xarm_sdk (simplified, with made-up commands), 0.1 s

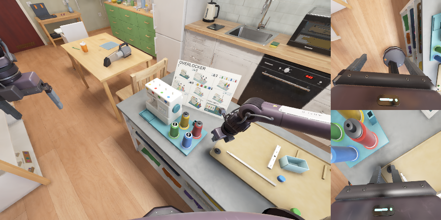R 455 -311 108, 20 4 -98, 21 -98 0, 29. L 466 383 397, -4 0 -100, 29 -96 -1, 110. Base. Head -6 48. Camera 134 -8 729, 66 -6 -75, -10 -100 0
right.set_servo_cartesian([454.8, -311.3, 107.8, -180.0, -12.0, 12.2])
right.set_gripper_position(222)
left.set_servo_cartesian([466.0, 383.1, 396.9, -179.4, 2.3, 17.1])
left.set_gripper_position(850)
base.move(0.0, 0.0, 0.0)
head.move(-5.5, 48.4)

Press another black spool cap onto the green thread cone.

right.set_servo_cartesian([434.2, -330.1, 82.5, -180.0, -12.0, 13.0])
left.set_servo_cartesian([465.9, 383.2, 397.0, -179.4, 2.3, 17.1])
